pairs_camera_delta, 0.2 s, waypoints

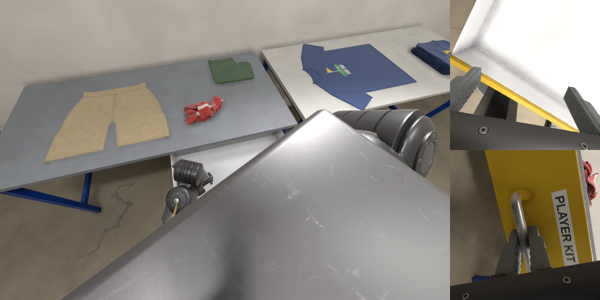R 116 312 793, -51 -54 67, -9 -74 -66, 12. L -111 170 675, 0 48 87, 79 -53 29, 110. Base. Head -37 61. Camera 1545, 0 -48 -87

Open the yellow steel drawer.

R: position x=+2 y=+12 z=-6 rotation rx=-0.6 ry=+0.4 rz=+0.0 grip=-12 | L: position x=+0 y=+0 z=+0 | base forward=+0 left=+0 turn_left=+0.0
